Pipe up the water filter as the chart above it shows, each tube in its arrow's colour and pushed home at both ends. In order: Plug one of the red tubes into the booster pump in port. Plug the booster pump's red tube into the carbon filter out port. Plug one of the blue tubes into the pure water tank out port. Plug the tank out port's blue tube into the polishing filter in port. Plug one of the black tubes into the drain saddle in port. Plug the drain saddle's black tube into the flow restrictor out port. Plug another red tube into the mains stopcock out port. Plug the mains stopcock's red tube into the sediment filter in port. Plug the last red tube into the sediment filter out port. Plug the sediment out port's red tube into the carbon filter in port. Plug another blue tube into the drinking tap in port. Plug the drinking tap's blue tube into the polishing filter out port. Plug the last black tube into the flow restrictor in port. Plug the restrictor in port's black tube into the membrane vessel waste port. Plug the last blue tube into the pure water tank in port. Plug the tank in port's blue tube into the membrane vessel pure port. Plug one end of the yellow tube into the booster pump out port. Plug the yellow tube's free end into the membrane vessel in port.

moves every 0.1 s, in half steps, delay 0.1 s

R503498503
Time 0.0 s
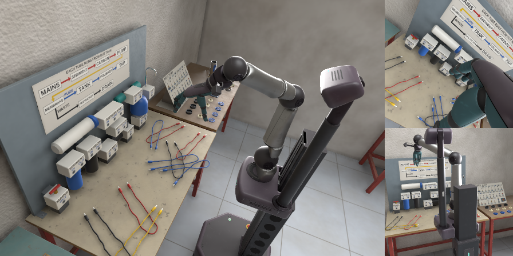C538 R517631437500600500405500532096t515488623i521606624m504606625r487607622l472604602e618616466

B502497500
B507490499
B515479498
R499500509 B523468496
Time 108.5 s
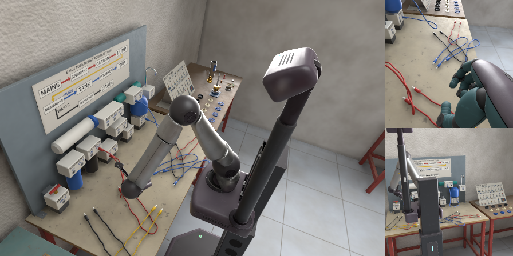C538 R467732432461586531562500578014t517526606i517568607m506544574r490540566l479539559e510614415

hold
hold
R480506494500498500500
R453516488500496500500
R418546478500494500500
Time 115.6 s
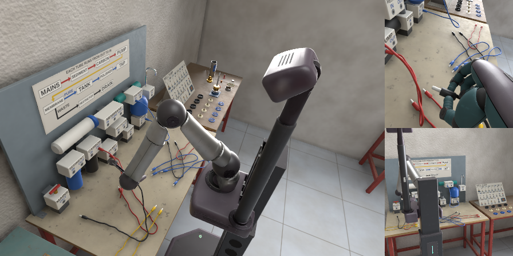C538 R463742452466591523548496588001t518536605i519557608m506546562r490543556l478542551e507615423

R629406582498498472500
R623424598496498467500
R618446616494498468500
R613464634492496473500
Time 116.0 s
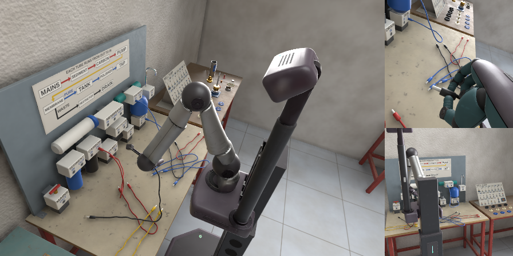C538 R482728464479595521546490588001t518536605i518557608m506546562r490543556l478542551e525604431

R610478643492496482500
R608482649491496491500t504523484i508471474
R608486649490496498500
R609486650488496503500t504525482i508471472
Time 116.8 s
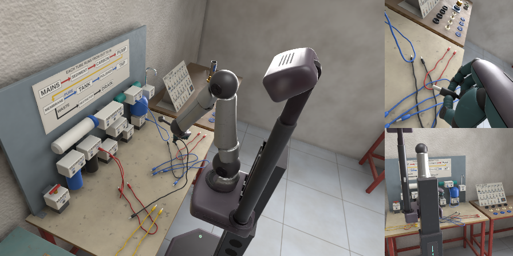C538 R514723507483598507541500591001t518536605i519557607m506546562r490543556l478542551e544599441

R526516598477496532500
R489530584478498534500
R458548572478498534500
R428566570480500533500
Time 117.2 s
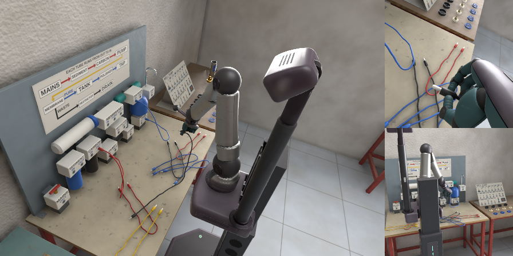C538 R517726521467594494538519590001t518536604i519557607m506546562r490543556l478542551e546601455

R402582570481502531500
R385594571484502527500e464584644
R374600570484504523500e451596634
R371604569487504519500t503524483m500499500
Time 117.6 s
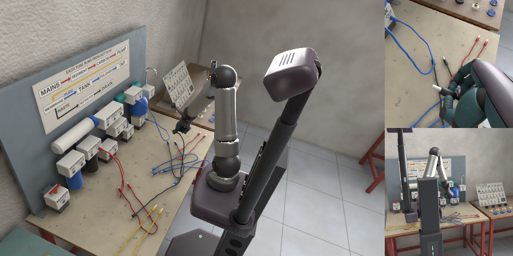C538 R502738532453587485535534587001t518536604i519557607m506546562r490543556l478542551e544612476

R370604567488504516500
R370606567491502515500
R370604567491502513500
R370604567492502512500
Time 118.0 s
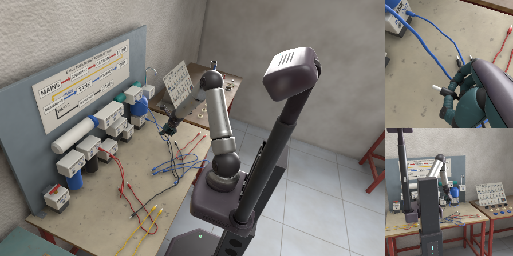C538 R482754543445581480533543584000t518536604i519557607m506545562r490543556l478542551e536630493

R370602567492504512500
R369602565492504512500t504528478i508468473
R374598561493504510500
R393582550
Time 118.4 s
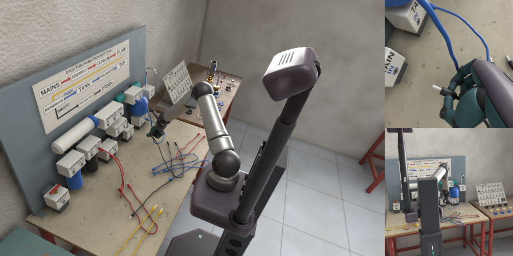C538 R462769553440576477531549582000t518536604i518558607m506545562r490543556l478542551e531653505

R421560538
R453534521
R475516509
Rt504524483i507470477m500501499l500501499
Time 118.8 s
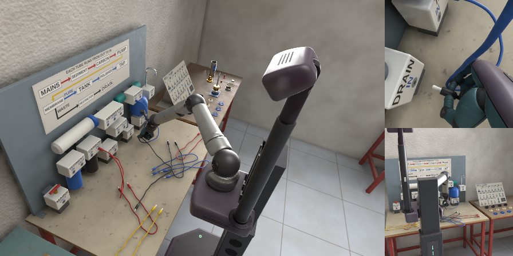C538 R450779559438575477531551581000t518537604i518558608m506545562r490543556l478542551e527667507

Rt503521486i506472481m500501498r499501498l500501498
Rt502517489i505475485
Rt502514492i504478488
Rt502513492i504479488
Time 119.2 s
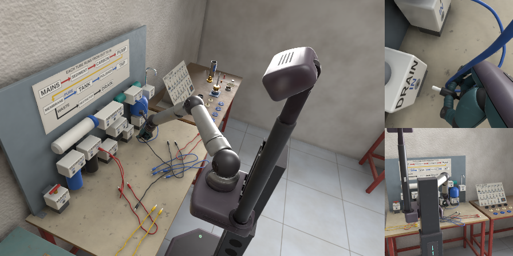C538 R449779559438575477531550581001t518536605i519557609m506546561r489544554l478543549e526668507

Rt502515492i504479487m500500501r500500501l500500501
R498496496
hold
hold
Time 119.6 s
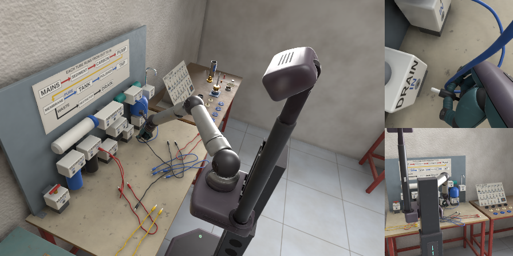C538 R449779559438575477531550581001t517534606i519556610m506546561r490544555l477543550e526668507

hold
hold
R484496507497496493500
R468494517493494485500
R463494519493494485500
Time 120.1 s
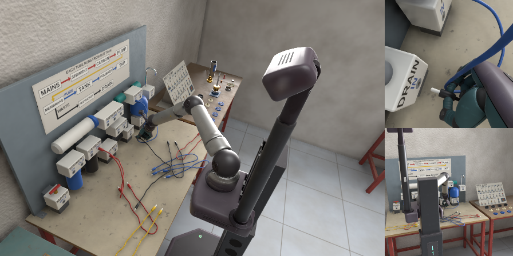C538 R448779559439576476531550581001t517534606i519556610m506546561r490544555l477543550e525670507

R471496513
R482498508
R486498504t502517490i504480486m500499501l501499501
R490498502
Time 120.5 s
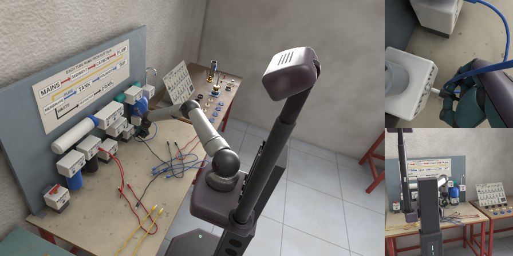C538 R443778562444578473532551580001t517534606i519556610m506546561r490544555l477543550e523675506

hold
hold
Rt503518489i505478484
Rt503521486i505476481
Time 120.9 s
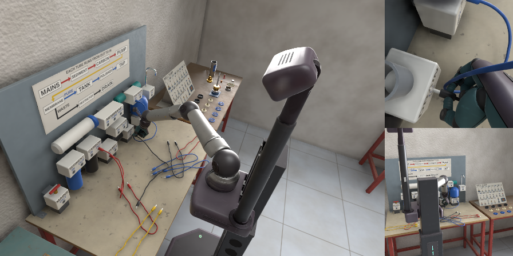C538 R442779562444578473532551580001t517534606i519556610m506545562r490544555l478542551e522676506

Rt504524484i506473478
Rt505528479i508470473
R497496499t505531476i508469469
R496496500499502498500t506531475i509468468
R491494500t506531475
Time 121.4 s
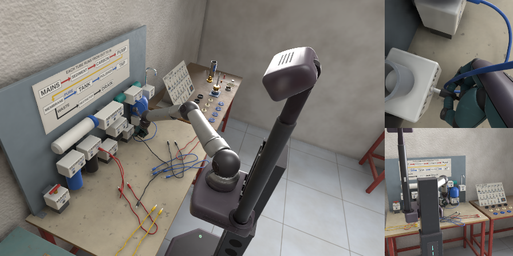C538 R442779562444578473532551580000t516536605i518557609m506545562r490544555l478542551e522676506

R487494499
R483494501
R478492501
R477492502
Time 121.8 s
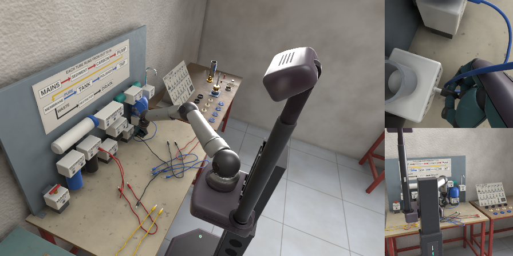C538 R440778562445579473533551579000t516537605i518559609m506545562r490544555l478542551e520677505

R477492502
R477490502
R475492503
R475492503t507527478
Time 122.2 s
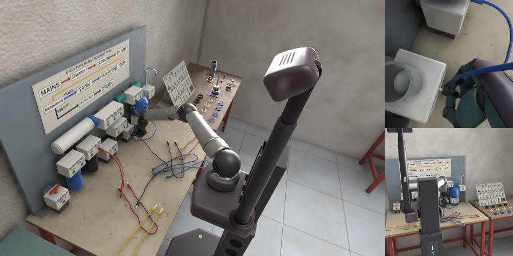C538 R439778562445579473534551579000t514539604i518560608m506545562r490544555l478542551e519679505

hold
hold
hold
hold
R491496500501500502500t510526481i509465472
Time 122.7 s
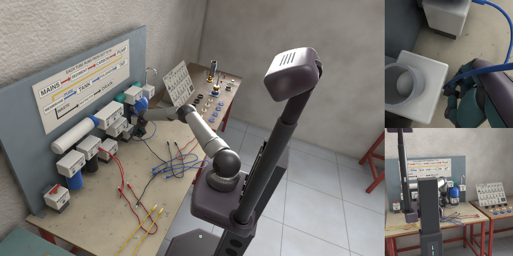C538 R438778562445579473534551579000t512539603i518561608m506545562r490544555l478542551e519679504

R497498499t509520488i507470479m500500503r500498502l500499501
R500498500500500500500t507504498i503487493m500499506r501496504l501499503
R503498497t505493503i500501499m500499510r500499506l501498507
R508498494500504500500t505492503i499505499m500499509r500499508l501499505
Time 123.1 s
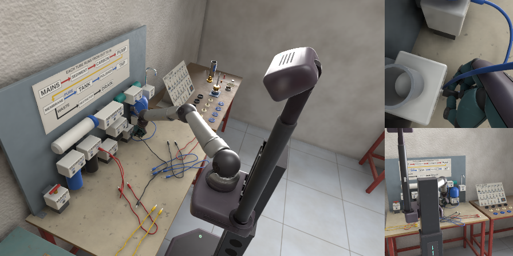C538 R439778563444579473535551579001t515536605i519559608m506544568r490541559l478540554e519679505

R521498488503510501500t504492503
R537502485t502495501i499504500r500499504l500500502
R545502484503508501500t500499500i500501500m500500501
R536502488t499501499l500500502
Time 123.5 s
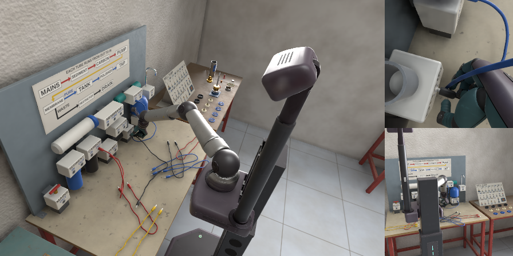C538 R442779561443579477538550578010t519529607i518565608m506543574r490540566l478540558e521674505

Ri500499500
R511500495
Rl501499501
hold
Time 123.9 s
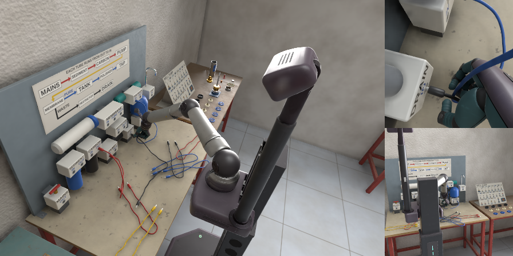C538 R445779560443579477538550578009t518530606i518564608m506543574r490540566l478540559e522672506

hold
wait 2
Rt500504500i501495500
hold
R499498498500498500500t500504500
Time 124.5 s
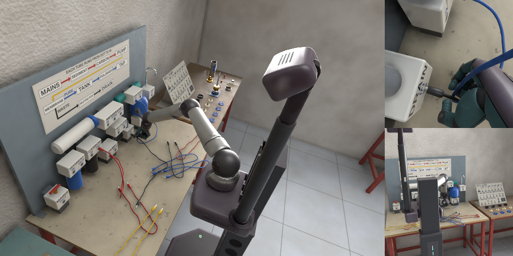C538 R445779561443579477538550578004t518533606i518561608m506543574r490540566l479539560e522672506

Ri500495500
Rt500502500i500495500
R502498499500498500500t499497500i500495500
R500498500499500498500t500496500i501495500
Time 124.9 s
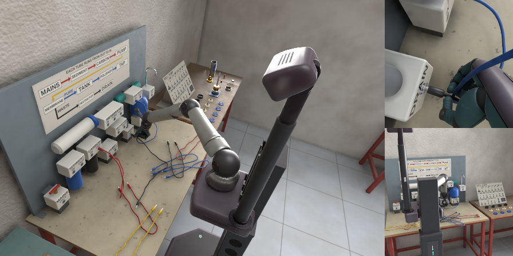C538 R445779561443579477538550578000t518535606i519556608m506543574r490540566l479539560e523672506

R497498499501502497500i501495500
R491496500i501495499
R487494499i500495498
R482492499i500499499
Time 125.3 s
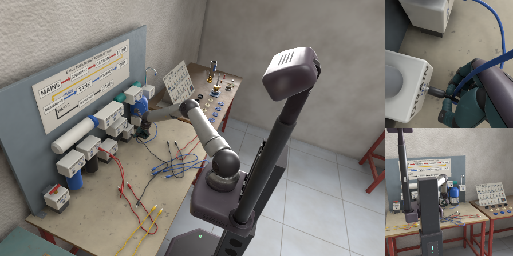C538 R445779561444579477539550578001t518531606i519552608m506543574r490540566l479539560e522673505

R479492498t501509497i502492495m500500499r500500499l500500499
R477492497t502521489i504481485m500500497r500500497l500500497
R477492497t505531478i508472473
Rt505532474i508470469m500500497r500500497
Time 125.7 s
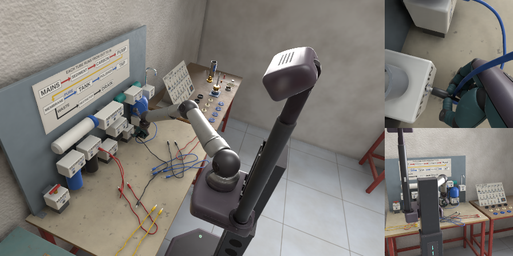C538 R443779561444580477539550577000t517534606i519553609m506543572r490540564l479539557e520674505

R480492500501500502500t506532474m500500497r500500497l501501497
Ri509469469m500500497
R483492501m500500497r500500497
R484490503m500500497r500501497l500500498
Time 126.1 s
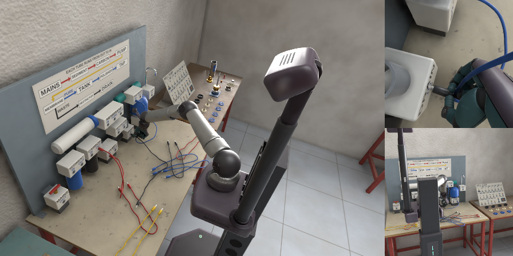C538 R443779560444580477540550577000t516538605i519556607m507544568r490540561l479540555e520674505

hold
Rt506528476i509467471m500500497r500501497l500500498
R483488506
R484488507
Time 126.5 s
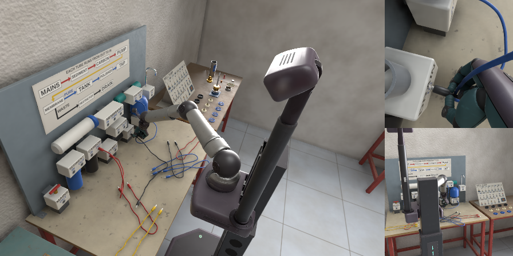C538 R442779560444580477540550577000t516539605i519556608m507544565r490541557l479540552e520674505

Rm500501498r500501499l500501499
hold
R483488506
Rm500501499r499501499l500501499
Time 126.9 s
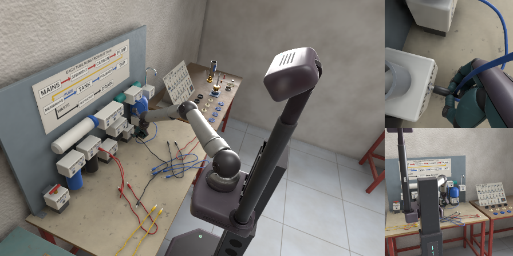C538 R442779561444580477540550577000t516539605i519557608m507545563r490542556l478542551e520675505

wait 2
R482486508
R480486509
hold
R479490507
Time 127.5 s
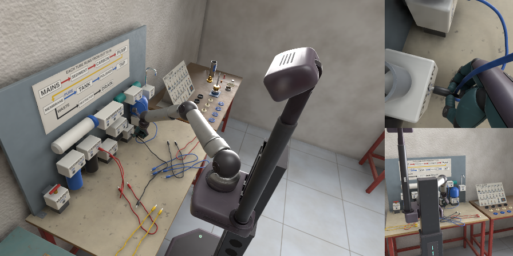C538 R442779561444580477540550577000t515539605i519557608m507545562r490542556l478542551e520675505

R481490502
R484490498
hold
R484486498
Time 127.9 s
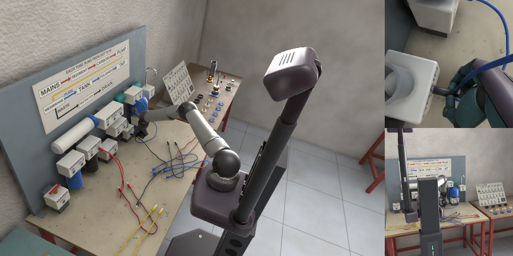C538 R442779561444580477540550577000t515539605i519557608m507545562r490542556l478542551e519675505

R485484500
hold
R486484502
R486486502
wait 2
R492492501501500502500t507524479i508469475m500499501r500501501l500500501
R496496500500500500500t504509492i503485490m500499505r500499502l500500503
R499496498t502489500i499508499m500498510r500498506l501498506
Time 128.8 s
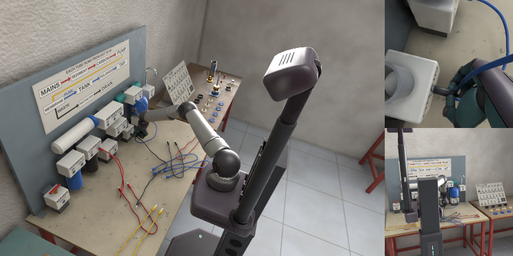C538 R442779561444580477540550577000t515539606i519556608m507544564r490542557l478542552e519675505

R501496497t501481502i498518500m500500508r500498509l501498507
R503492497t501480502i497521500m500500506l501498505
R509494496t500486501i498515500m500500503l501499503
R513490499t500496499i499504500r500500502
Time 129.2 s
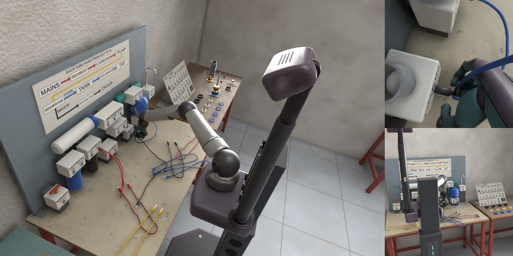C538 R441779561444580477540550577026t517519607i516576607m507544573r490540565l479539559e520675505

R515486500i500499501
R526486495t500501500e507472501
R542486486e519456503
R573486472499500498500i500499500e534430502
